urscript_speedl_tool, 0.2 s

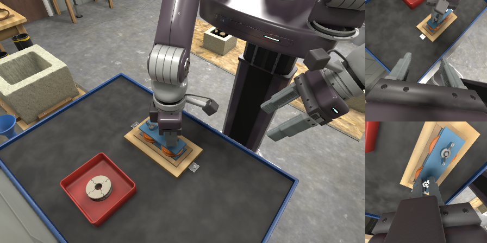R -20 466 349, 1 100 1, 0 -1 100, 16. L 191 347 309, -62 79 4, 8 1 100, 66. Base. Camera 532, 1 75 66, 100 -2 0

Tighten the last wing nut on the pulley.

speedl(in_tool([0.000, 0.000, 0.000, -0.03, 0.02, 0.96]), a=5) # right
rq_move(131) # right
speedl(in_tool([0.000, 0.000, 0.000, 0.00, 0.00, 0.00]), a=5) # left
rq_move(77) # left
set_base([0.000, 0.000, 0.00])
